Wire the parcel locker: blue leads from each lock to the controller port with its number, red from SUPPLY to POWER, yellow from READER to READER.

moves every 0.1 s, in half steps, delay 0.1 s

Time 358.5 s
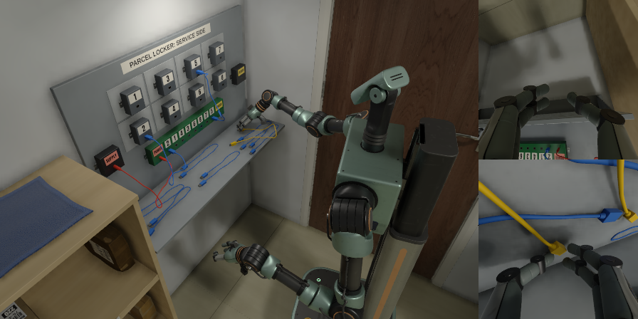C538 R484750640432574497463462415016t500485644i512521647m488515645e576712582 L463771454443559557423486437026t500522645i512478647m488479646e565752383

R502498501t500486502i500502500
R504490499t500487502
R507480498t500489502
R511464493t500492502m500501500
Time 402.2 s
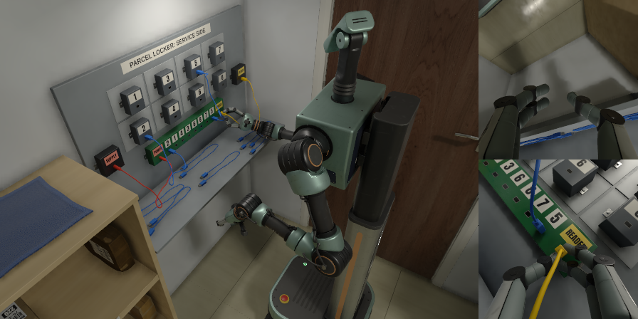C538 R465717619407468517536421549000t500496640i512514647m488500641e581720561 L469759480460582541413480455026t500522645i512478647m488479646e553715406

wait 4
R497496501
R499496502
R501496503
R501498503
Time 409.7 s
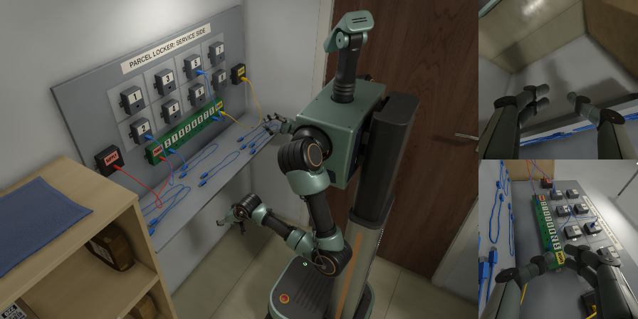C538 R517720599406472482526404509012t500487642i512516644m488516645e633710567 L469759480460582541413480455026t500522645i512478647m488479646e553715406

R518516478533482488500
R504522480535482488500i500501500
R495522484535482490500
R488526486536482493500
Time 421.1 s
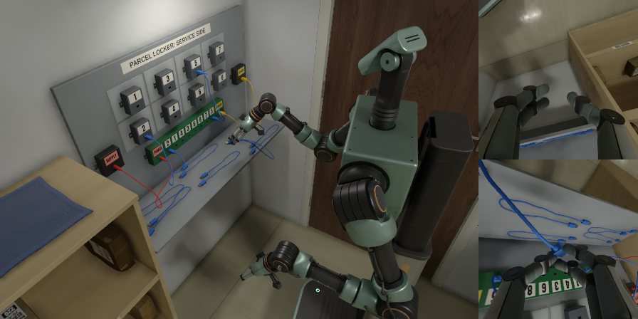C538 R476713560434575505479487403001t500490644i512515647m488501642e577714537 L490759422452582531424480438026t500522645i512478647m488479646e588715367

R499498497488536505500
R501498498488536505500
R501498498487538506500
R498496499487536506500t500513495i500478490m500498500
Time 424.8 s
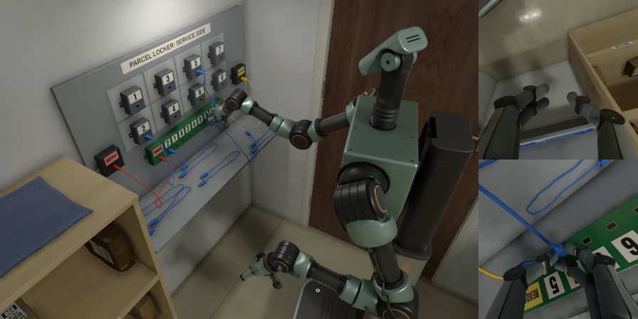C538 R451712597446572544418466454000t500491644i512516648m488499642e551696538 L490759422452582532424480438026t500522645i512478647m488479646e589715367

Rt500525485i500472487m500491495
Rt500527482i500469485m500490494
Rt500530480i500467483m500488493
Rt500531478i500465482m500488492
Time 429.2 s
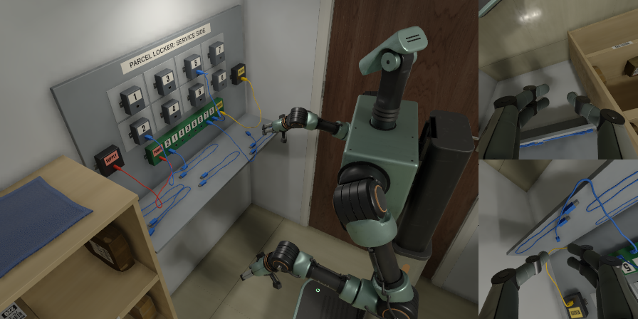C538 R520725590457567561410471468028t500477645i512522647m488521646e621708550 L490759422452582532424480438026t500522645i512478647m488479646e588715367

R461556580501520498500
R445560571499516497500
R435560563499510497500
R430558559499506497500
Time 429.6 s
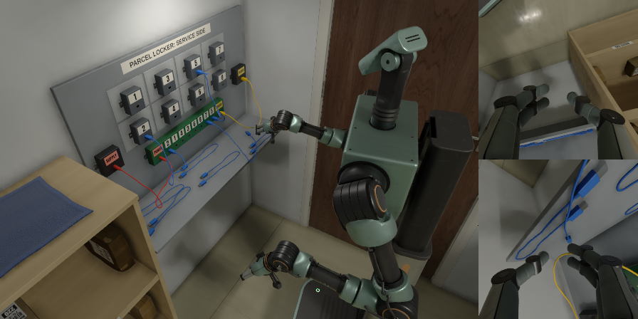C538 R511737606467568565406472481028t500477645i512522647m488521646e607714546 L490759422452582531424480438026t500522645i512478647m488479646e588715367

R436546561498502499500
R447530560
R464514551
R477504539
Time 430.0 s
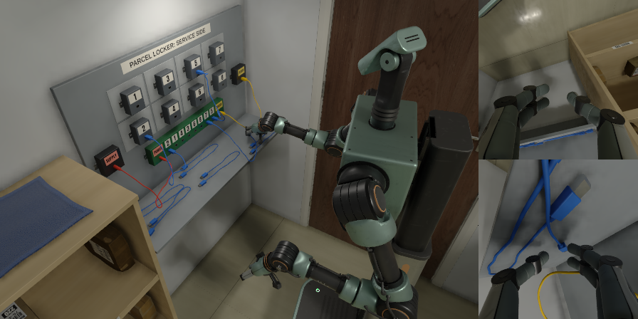C538 R500746619469569565405473484028t500477645i512522647m488521646e590713545 L490760422452582531424480438026t500522645i512478647m488479646e588715367

R484498529500500500500
R488496523
R490496518
R494498511
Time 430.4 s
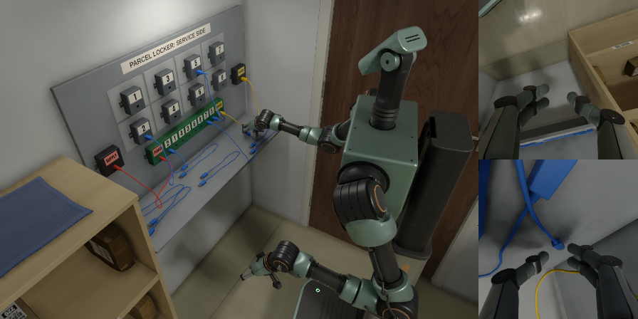C538 R496747626469570565405473484028t500477645i512522647m488521646e583710547 L490759422452582531424480438026t500522645i512478647m488479646e588715367

R496496505
hold
hold
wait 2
R500502500500496500500
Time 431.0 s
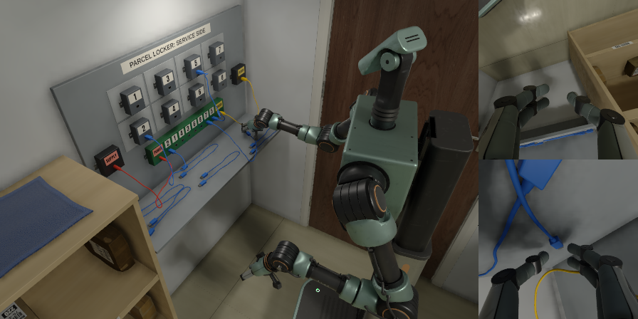C538 R496747627469570565405473483028t500477645i512522647m488521646e582709548 L490759422452582531424480438026t500522645i512478647m488479646e588715367

R499508502500494500500i500499500
R499516502t500506498i500495498m500496499
R500520500t500503500i500496500m500497500
R501516498t500504500i500496500m500496500
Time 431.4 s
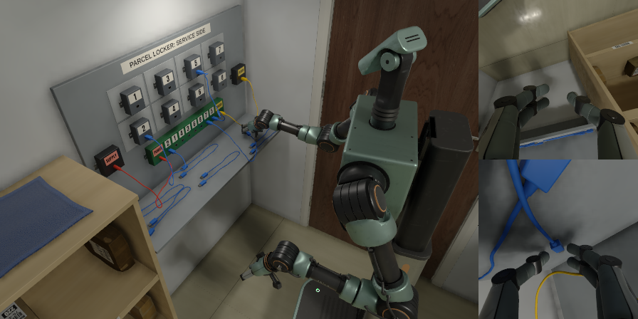C538 R495750627467570564406473481024t500479645i512520646m488520646e582709548 L490759422452582531424480438026t500522645i512478647m488479646e588715367

R501508498t500504499i500496499m500497499
Rt500517493i500486495m500486495
R501504498t500528486i500477490m500478491
Rt500523488i500481492
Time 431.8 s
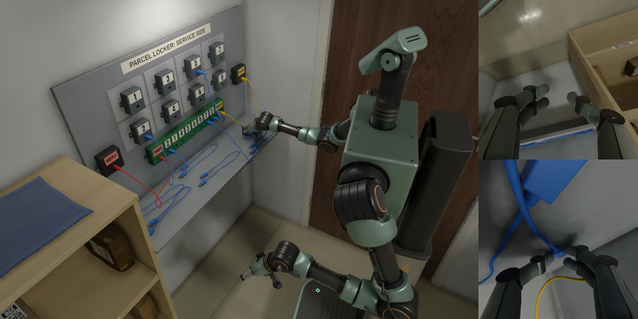C538 R495751627467569564406473481008t500488642i512514645m488512644e581709547 L490759422452582532424480438026t500522645i512478647m488479646e588715367

Rt500517492i500482493m500490496
Rt500522487i500473488m500491496
Rt500524486i500472487m500490496
R502490501t500524485i500471486m500490495
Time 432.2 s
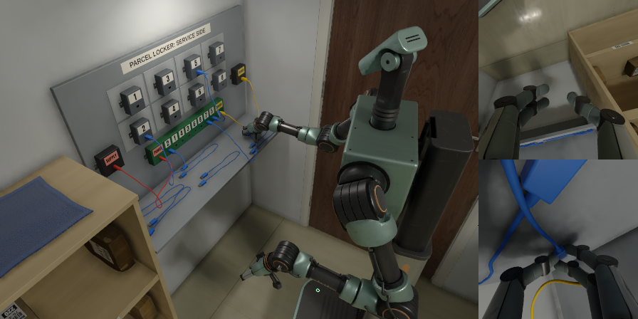C538 R495751627467569564406473481000t500493641i512516646m488500639e581709547 L490759422452582532424480438026t500522645i512478647m488479646e588715367

R503478499t500524485i500470486m500490495
R503466497t500522487m500491496
R506462494t500517491i500474489m500495498
R508474496t500511495i500478492m500499500
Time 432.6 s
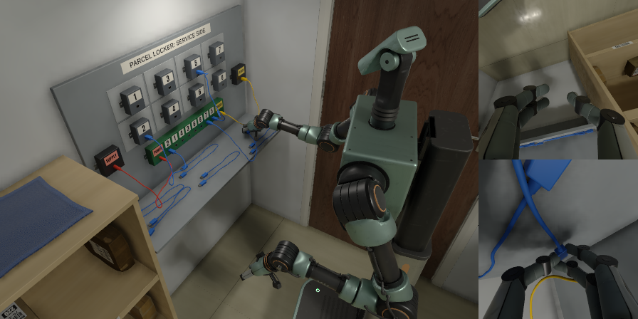C538 R495747627467570564406473481000t500494641i512518647m488499640e582709548 L490759423452582531424480438026t500522645i512478647m488479646e588715367

Rt500507498i500482494m500502502
R501496498t500508497
Rt500509496
Rt500511495i500481493m500499500
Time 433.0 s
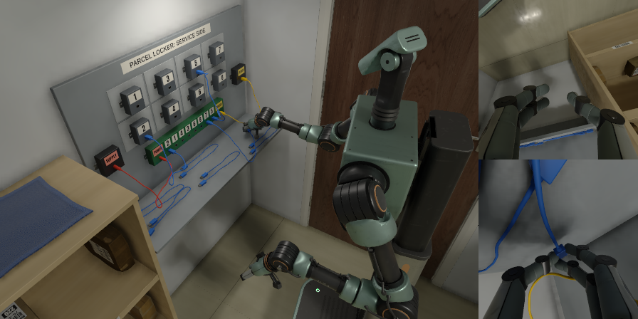C538 R496745627467570564406473481000t500492643i512517647m488501642e583709549 L490759422452582531424480438026t500522645i512478647m488479646e588715367

hold
R506496496
R524490485503500499500
R548484469
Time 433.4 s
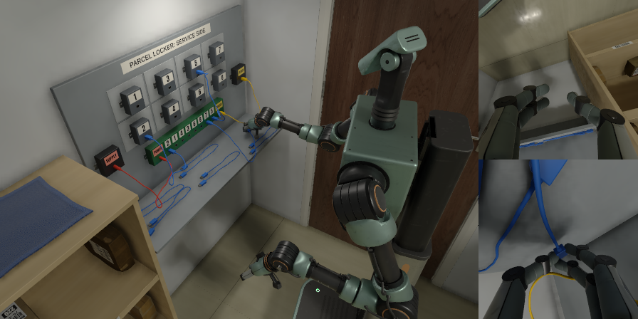C538 R496745626467570564406473481000t500492643i512517648m488501642e583709549 L490759422452582531424480438026t500522645i512478647m488479646e588715367

R570476451506498496500
R586472437509496490500t500513494i500479492m500497499
R592466431514492483500t500516491i500477490m500495497
R589458432517488480500t500520489i500474489m500492496
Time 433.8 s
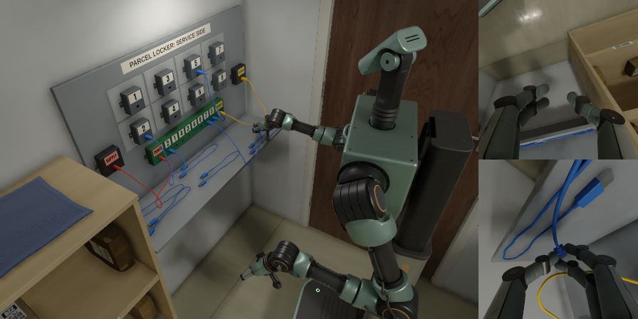C538 R511740616469568567405479478000t500492643i512517648m488500642e599712548 L490759422452582532424480438026t500522645i512478647m488479646e588715367

R575440443515486480500t500522486i500471486m500490494
R562420453509486480500t500525484i500468485m500488493
R537400464499488485500t500527482i500466483m500487492
R519390468491490489500
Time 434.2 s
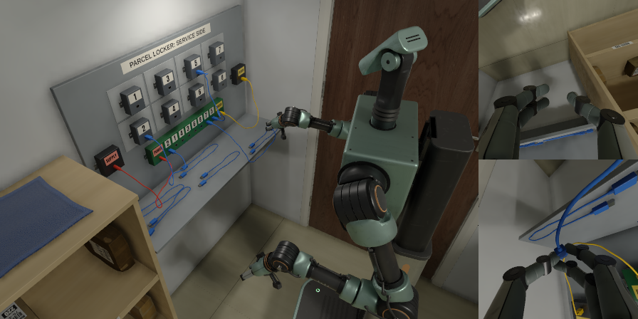C538 R525727605472566569406494467000t500494642i512517648m488498641e617707552 L490759422452582532424480438026t500522645i512478647m488479646e588715367

R505384472489492494500i500464481
R500382475490494497500
R496378480492494499500
R495382484496492501500
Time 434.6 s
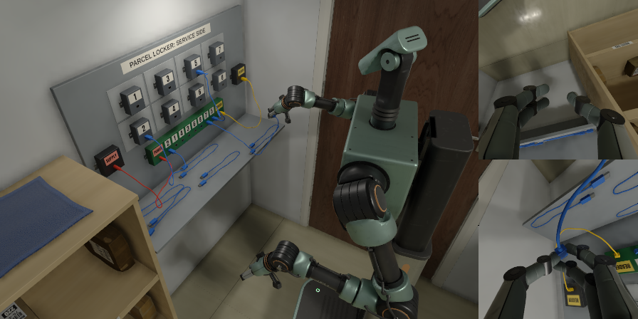C538 R526704599470572563408495462000t500495642i512518648m488498641e618691568 L490759423452582531424480438026t500522645i512478647m488479646e588715367

R494382487497490503500t500524485i500466483m500489494
R492380491494488504500t500519489i500470486m500493496
R495382496492488504500t500514493i500474489m500497499
R494378498492486506500t500509496i500479492m500501501
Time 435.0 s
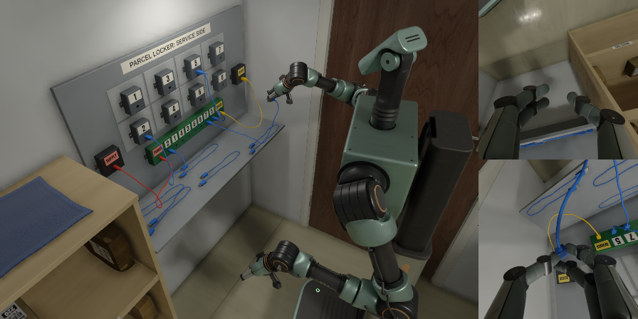C538 R524680597464573558411491456000t500494642i512518648m488498641e614676577 L490759422452582531424480438026t500522645i512478647m488479646e588715367

R491380501491482510500
R485388506487480513500t500512494i500477491m500498499
R471398518486478518500
R451414528482478524500t500516491i500475489m500495497
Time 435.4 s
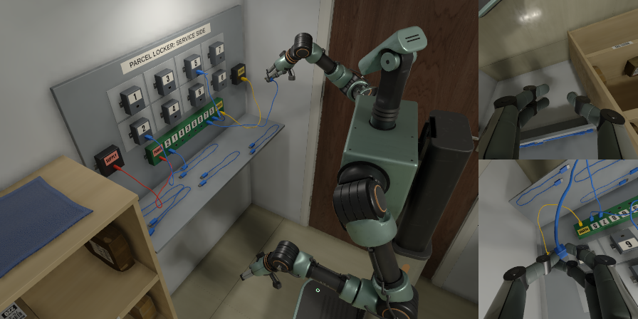C538 R521656598452575546418481446000t500493643i512517648m488500642e608667581 L490759422452582531424480438026t500522645i512478647m488479646e588715367

R431438545482480528500t500519489i500472488m500492496
R417458555484484529500t500522486i500469485m500490494
R410476563488488525500t500525483i500467483m500488493
R408490563490492518500t500527481i500464481m500487492
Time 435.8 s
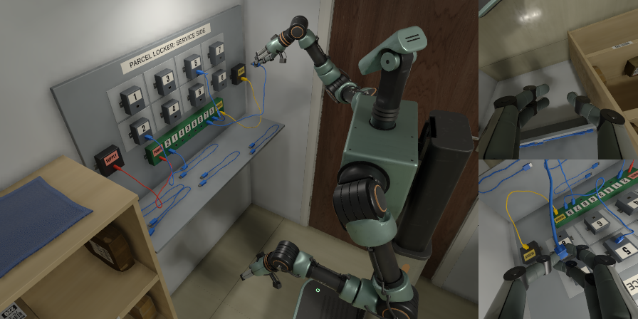C538 R506645608433569529432460439000t500494643i512517648m488498641e593667580 L490759423452582531424480438026t500522645i512478647m488479646e588715367

R409500559494496511500
R414504550t500526482
R431504537501500503500
R448502525
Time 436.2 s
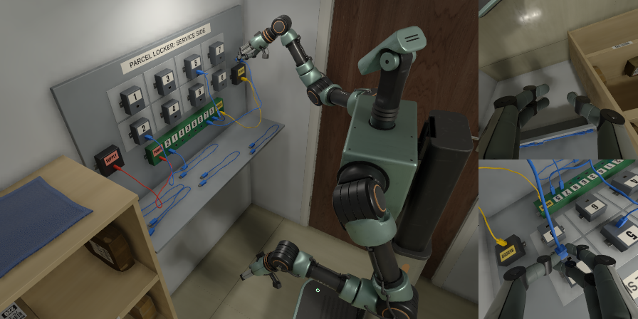C538 R488645620428565523437453439000t500495642i512518648m488497640e573667575 L490759423452582531424480438026t500522645i512478647m488479646e588715367

R465500518
R475500511503500499500t500524485i500465482m500489494
R483500507t500519489i500469485m500493496
R486500504t500514493i500474489m500498499
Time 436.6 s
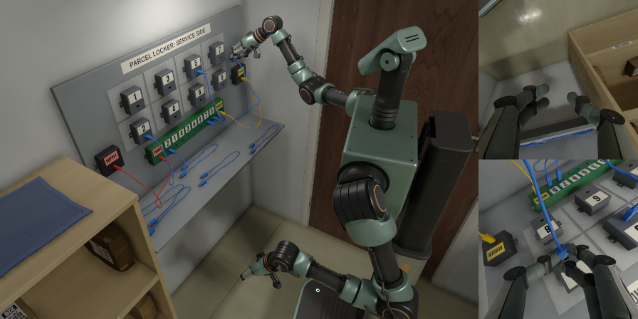C538 R480645623428565523437453438000t500495642i512518648m488497641e564663572 L490759422452582531424480438026t500522645i512478647m488479646e589715367

Rt500509496i500478491m500501501
hold
hold
hold
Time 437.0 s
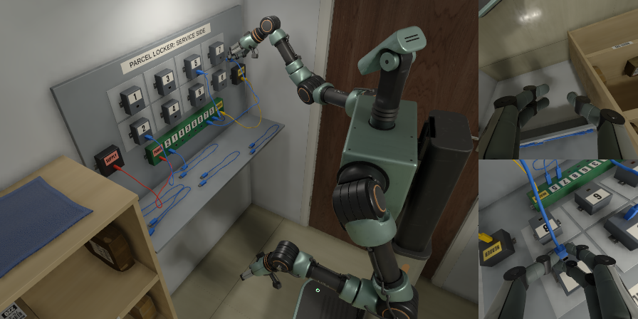C538 R478646624428565524437453438000t500493643i512517648m488499642e562662571 L490759422452582531424480438026t500522645i512478647m488479646e589715367

hold
R495498503498498499500
R489498509497496501500
R484496511496494501500
R486496510496494501500
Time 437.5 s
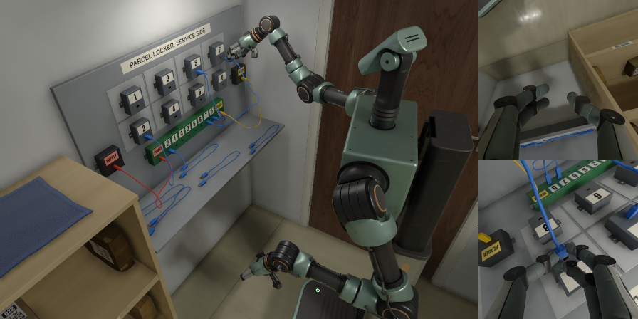C538 R477646625428566522438453438000t500493643i512517648m488499642e561661571 L490759422452582531424480438026t500522645i512478647m488479646e588715367

R489496507497496501500
R492498506
R492498504
R492498504
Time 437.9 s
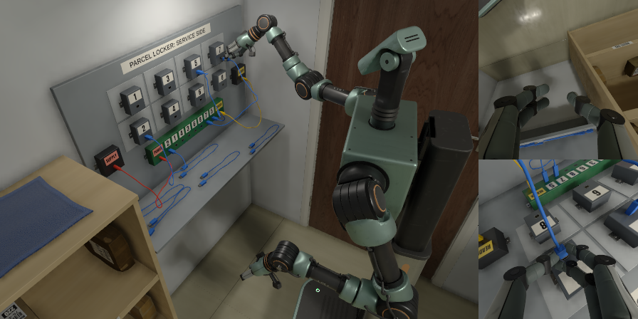C538 R474646627427566518440451437000t500493643i512517648m488499642e559656570 L490759422452582531424480438026t500522645i512478647m488479646e588715367

R493498502
R493498502
Rt500515492i500476490m500497498
Rt500518490i500473489m500494497
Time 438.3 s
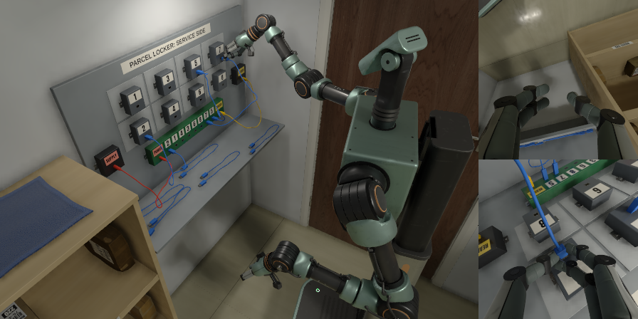C538 R473646628427566518440451437000t500493643i512517648m488499642e558655570 L490759422452582532424480438026t500522645i512478647m488479646e588715367

Rt500521487i500471486m500491495
Rt500524485i500468485m500489494
Rt500526482i500465482m500488492
Rt500527481i500464481m500487492
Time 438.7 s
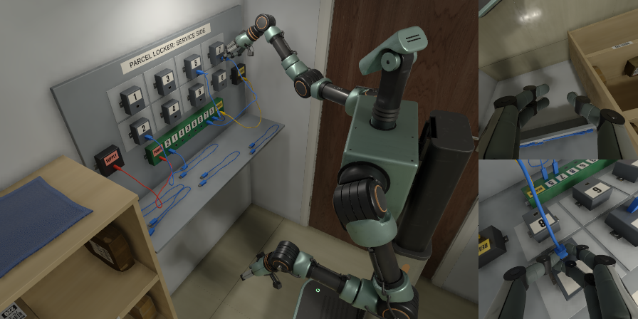C538 R473646628427566518440451437000t500494643i512517648m488497641e558655570 L490759422452582532424480438026t500522645i512478647m488479646e588715367

hold
hold
hold
hold
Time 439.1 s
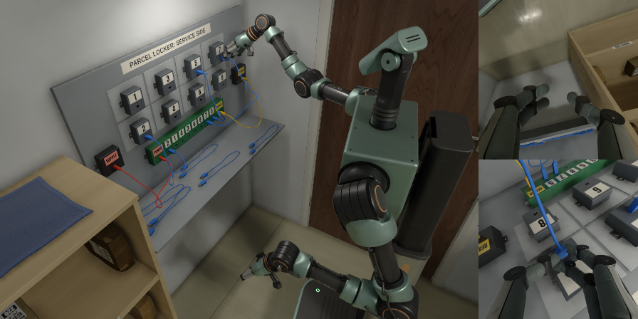C538 R473646628427566518440451437000t500495642i512517648m488496640e558655570 L490759422452582532424480438026t500522645i512478647m488479646e588715367

R493500502
R488502505
R487502506
R485502506
R482504509t500526484i500463481
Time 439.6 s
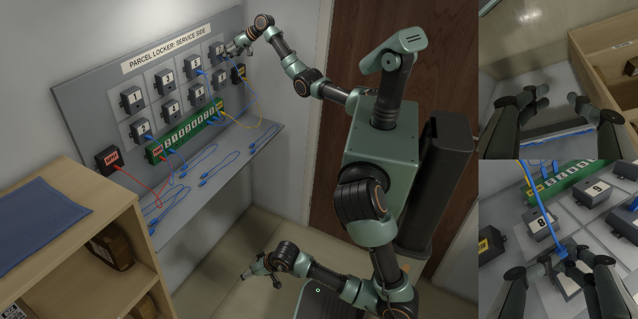C538 R472646628427566518440451436000t500495642i512517648m488496640e557653569 L490759422452582532424480438026t500522645i512478647m488479646e588715367

R480506510
R480508510
R482508509t500527482i500464482
hold
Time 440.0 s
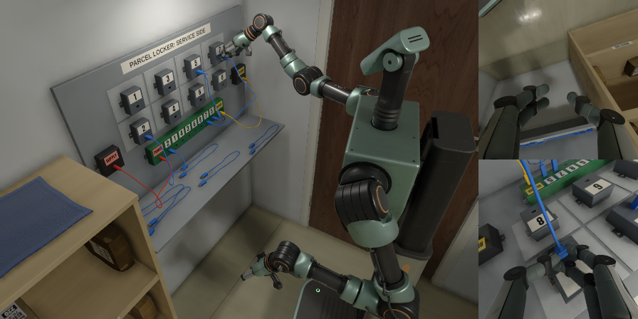C538 R471646629427566518440451436000t500495642i512517648m488496640e556651569 L490759422452582532424480438026t500522645i512478647m488479646e588715367

hold
R483508507
hold
R485506508t500521488i500472488m500491495
R492502504t500507496i500490497m500497498
R500496500500500500500t500499500i500501500m500501500
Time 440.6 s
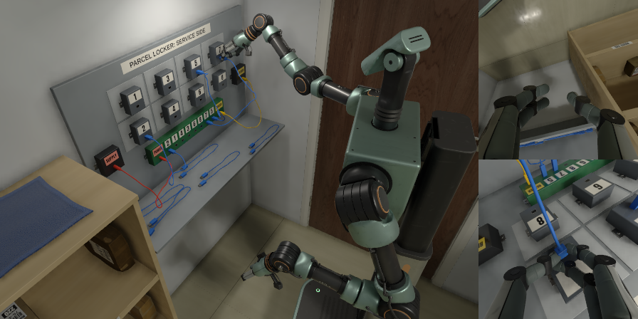C538 R471646629427566518440451436000t500495642i512518648m488496640e556651568 L491759422452582532424480438026t500522645i512478647m488479646e588715367

R503496499t500498500i500502500m500502500
R503496499t500498500i500503500m500503500
Rt500497500i500503499m500504500
R506494494t500490502i500506498m500517504
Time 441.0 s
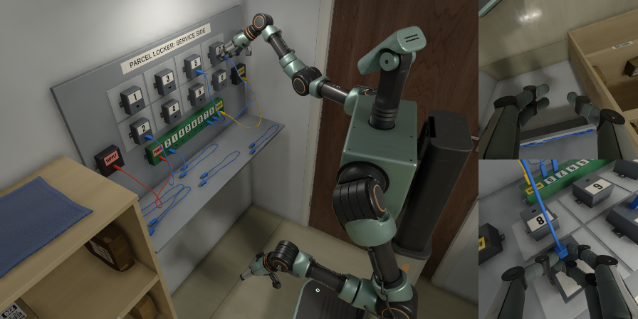C538 R471646630427566518440451436000t500492642i512521649m488498640e556652569 L490760423453582531424480438026t500522645i512478647m488479646e588715368

R509492490t500488502i500504498m500519505
R514488490t500489503i500500499m500518505
R524478485t500493502m500511503
R537462478499500502500i500497500m500506502
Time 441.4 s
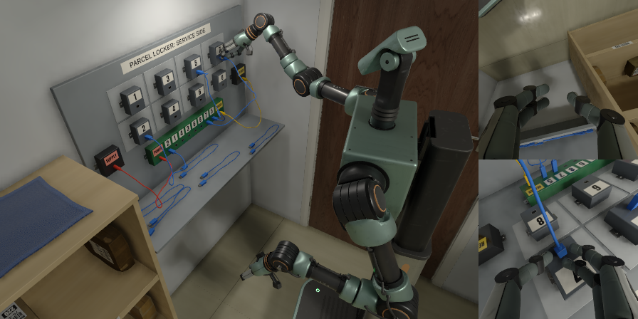C538 R472645628427566518440451436021t500482644i512525647m488515645e557653569 L490759422452582531424480438026t500522645i512478647m488479646e588715367

R553450467499498504500
R566442458501494504500t500499500
R574442453503486505500t500499500m500501500
R576446449505480504500m500501500
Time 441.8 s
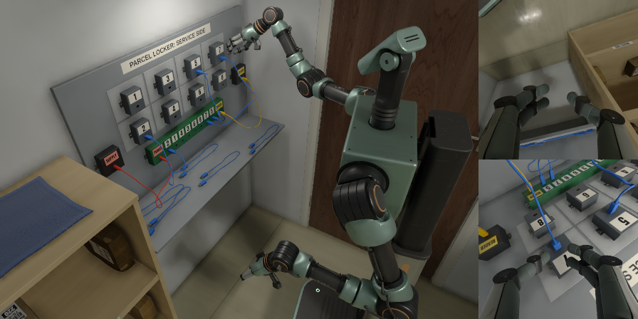C538 R482636623425564517442450435026t500478646i512522647m488520646e563656572 L490759422452582531424480438026t500522645i512478647m488479646e589715367

R577452443509472505500
R574462442510468503500
R576472441510464501500
R578482441508464501500
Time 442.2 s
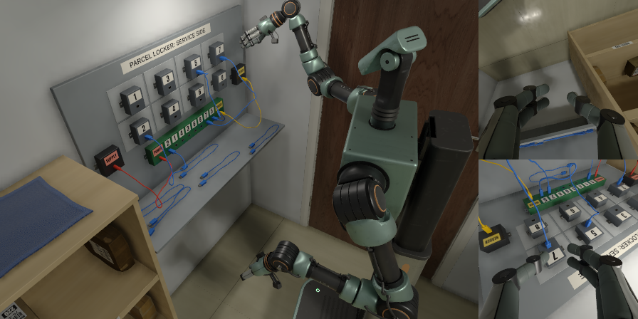C538 R497626612421561508456452424027t500478646i512522647m488521646e575657578 L490759422452582531424480438026t500522645i512478647m488479646e588715367

R584498443504466495500
R584512448499472491500
R570520460495480488500
R549518472495488490500
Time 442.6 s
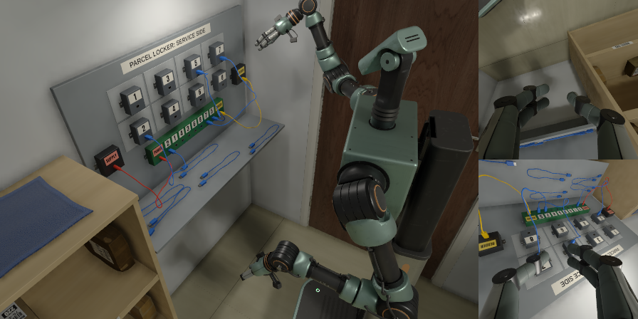C538 R513626600423563492472456414027t500478646i512522647m488521647e592657582 L490759423452582532424480438026t500522645i512478647m488479646e588715367

R526512483496492492500
hold
hold
hold
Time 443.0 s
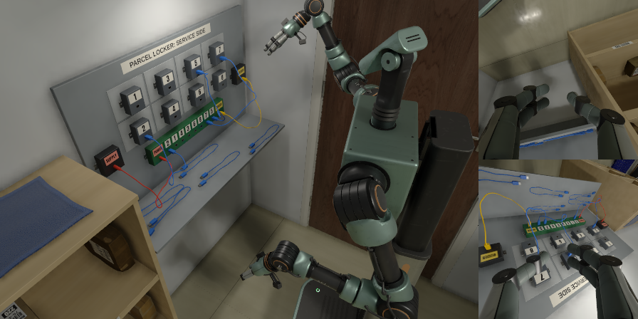C538 R520629597427567486475455414027t500478646i512522647m488521646e600656583 L490759423452582531424480438026t500522645i512478647m488479646e588715367

R503498497
R504506495e502508501 L503508499e500508500
R501520496e500524500 L501522498e500524500
R501538496e502538501 L501540498e500538500
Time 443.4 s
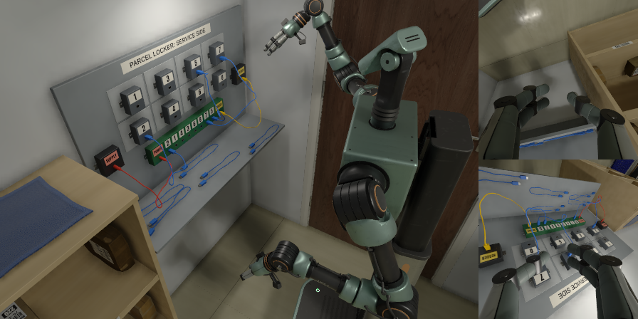C538 R520629597427567486476455414027t500478646i512522647m488521646e601656583 L490760423452582532424480438026t500522645i512478647m488479646e588716367

R501550498e513544500 L501550498e501544503
R501552496e516546501 L501554498e501546503
R503544497e506544500 L501544498e500544500
R503538497e498542499 L501538498e501542498
